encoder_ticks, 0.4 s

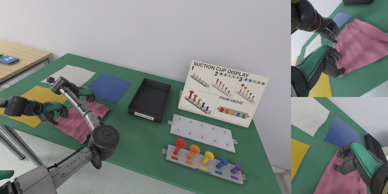R joints 84 44 -68 96 40 -90 75, 634 -222 15, 2 0 -100, 87 -50 2, 34, tips 15 23 124, 21 71 126, 4 72 125, -13 72 122, -28 74 109. L joints 122 7 -111 99 64 -56 80, 499 -143 16, 4 -2 -100, -90 44 -4, 34, tips 14 -23 124, 21 -72 125, 4 -71 125, -12 -72 121, -27 -74 109. Torso joints 161. Base. Camera 36 -489 619, 74 -10 -67, -4 -99 11
3001,2552,1273,3141,2500,1029,2905,34,15,23,124,21,71,126,4,72,125,-13,72,122,-28,74,109,3433,2123,790,3179,2778,1410,2963,34,14,-23,124,21,-72,125,4,-71,125,-12,-72,121,-27,-74,109,161,0,0,2048

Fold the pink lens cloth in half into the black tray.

2998,2552,1271,3144,2497,1029,2909,22,15,28,124,21,63,126,4,65,125,-13,64,122,-28,67,109,3429,2120,788,3168,2777,1414,2957,15,15,-27,124,21,-67,125,4,-65,125,-12,-66,121,-27,-67,109,160,0,0,2048
